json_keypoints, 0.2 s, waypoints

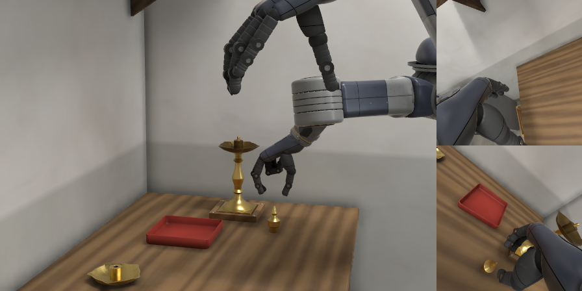R 387 -411 107, 2 -1 -100, 92 -40 2, 41, tips 15 19 124, 24 76 126, 6 75 125, -10 41 60, -22 40 54. L 501 330 445, 0 0 -100, -100 0 0, 96, tips 15 12 123, 21 -106 124, 4 -106 125, -13 -107 122, -28 -104 102. Base. Camera 637 1105 528, -7 -98 -20, -100 7 1
{"right": {"points": [384.7, -409.8, 226.9, 359.1, -399.1, 106.2, 415.4, -423.4, 107.7], "thumb": [14.6, 18.9, 124.1], "index": [23.8, 75.5, 125.7], "middle": [5.7, 74.9, 125.0], "ring": [-9.8, 41.1, 59.9], "little": [-21.8, 40.1, 54.2]}, "left": {"points": [501.2, 329.7, 564.5, 442.9, 329.6, 444.7, 558.9, 329.6, 444.4], "thumb": [15.0, 12.0, 123.1], "index": [21.1, -105.6, 124.2], "middle": [4.0, -106.2, 125.3], "ring": [-12.6, -106.9, 121.5], "little": [-28.1, -104.4, 102.2]}, "base": [0.0, 0.0, 0.000]}

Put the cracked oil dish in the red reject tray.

{"right": {"points": [381.1, -414.6, 276.8, 363.9, -407.2, 154.3, 419.4, -434.5, 160.6], "thumb": [14.9, 18.6, 124.1], "index": [24.2, 75.9, 125.6], "middle": [5.6, 75.4, 125.0], "ring": [-9.8, 41.0, 64.7], "little": [-21.3, 40.0, 58.1]}, "left": {"points": [501.2, 329.5, 564.8, 443.0, 329.5, 445.0, 559.0, 329.5, 444.7]}, "base": [-0.2, -0.1, 0.000]}
